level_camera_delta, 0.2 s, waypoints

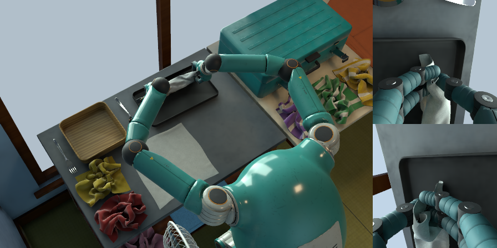R 81 1626 1247, -25 89 39, 46 46 -76, 0, tips 0 -20 143, 12 -10 142, -12 -8 142. L -123 1623 1128, -24 88 40, -46 -47 76, 0, tips 0 9 145, 12 -2 145, -12 -5 147. Base. Camera 2466, 2 85 52, 100 -2 0

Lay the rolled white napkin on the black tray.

R510516483487500493500t500511496i500495497m500493496 L510517483487500492501t500481490i500513493m500517491 B499499500
